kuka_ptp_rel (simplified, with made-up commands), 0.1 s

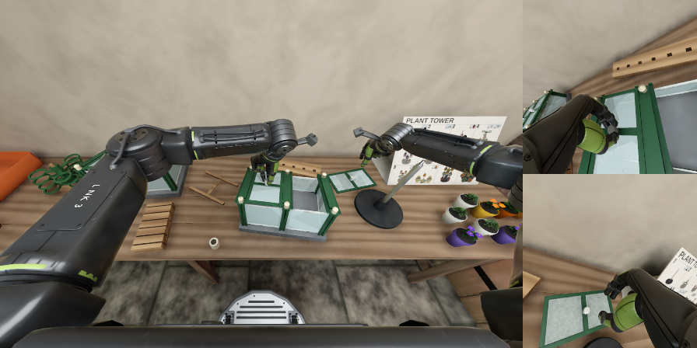R joints 92 52 -115 69 67 -43 60, 623 -430 135, -1 2 -100, 91 -41 -1, 29, tips 15 25 125, 24 69 125, 6 69 125, -10 40 66, -21 39 60. L joints 85 7 -91 85 64 -97 96, 482 -24 183, -27 2 -96, -91 -34 25, 8, tips 15 -34 124, 23 -56 126, 6 -59 125, -10 -43 56, -22 -42 51. Torso joints 442. Base. Head 0 49. Camera 103 -3 648, 66 0 -75, 0 -100 0

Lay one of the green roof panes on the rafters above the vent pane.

R: GRIP(29.2)
L: GRIP(6.3)
L: SET_thumb({thumb_x -1.4, thumb_y 16.8, thumb_z 5.3})
L: SET_index({index_x 2.0, index_y -9.7, index_z 3.4})
L: SET_middle({middle_x 0.2, middle_y -9.2, middle_z 3.9})
